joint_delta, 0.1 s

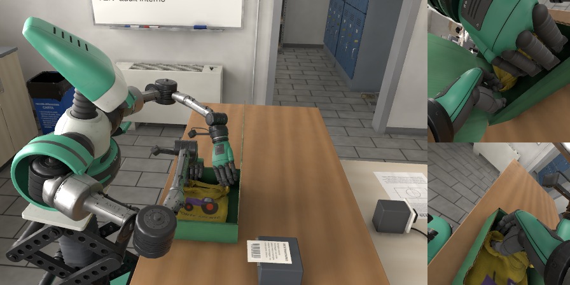R joints 86 22 -83 114 77 -62 1, 351 124 853, -1 -2 -100, 1 100 -2, 22, tips 15 28 124, 21 66 125, 4 66 125, -13 66 122, -28 68 109. L joints 85 65 -78 116 99 -52 -55, 488 134 859, 32 -2 -95, 5 100 -1, 22, tips 15 -28 125, 21 -66 125, 4 -65 125, -12 -66 122, -28 -68 109. Torso joints 179. Base. Camera 523 -896 1597, -7 87 -49, 100 8 1

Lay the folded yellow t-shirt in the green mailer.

R510492510496512490503503t500498500i500500500m500502500r500502500l500502500 L508505510506509487505503t500502500i500499500m500498500r500498500l500500500 B500500500
